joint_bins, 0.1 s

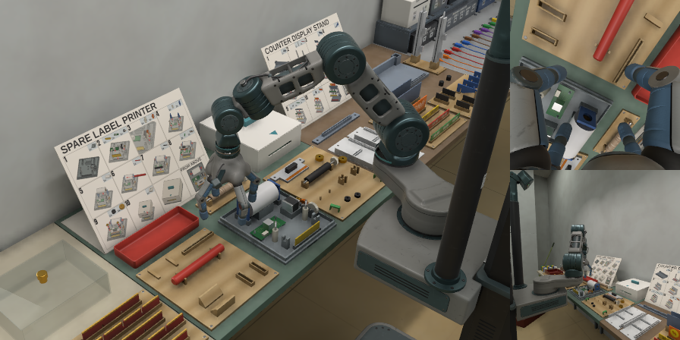R joints 27 -77 33 90 -1 57 70, 485 258 113, -1 0 -100, 94 -33 -1, 114, tips 0 -66 158, 68 0 158, 0 67 158, -68 0 158. Torso joints 577. Base. Camera -374 1217 1130, 51 -64 -58, -77 -64 2

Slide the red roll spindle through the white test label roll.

115 134 134 118 129 131 148 150 128 131 128 125 128 128 128 125 128 130 128 128 128 128 128 128
